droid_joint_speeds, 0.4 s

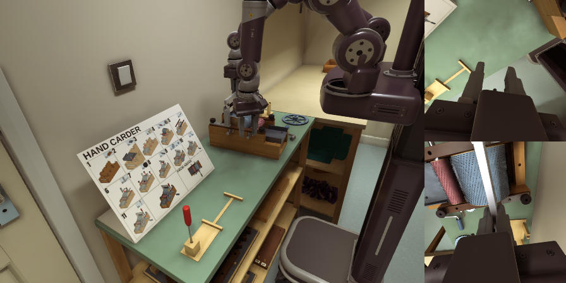R joints -26 56 -4 80 -1 47 -69, 515 29 238, 0 -1 -100, 100 9 0, 9. L joints 15 32 14 128 -2 5 -59, 338 266 189, 1 0 -100, -71 -70 -1, 36. Torso joints 819. Base. Camera -5 954 581, 52 -71 -48, -83 -56 -7

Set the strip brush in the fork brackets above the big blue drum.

[0.00, 0.06, 0.01, -0.04, 0.03, -0.02, -0.04, 1.00, 0.00, 0.00, 0.00, 0.00, 0.00, 0.00, 0.00, 0.62, 0.000, 0.000, 0.000, 0.000]
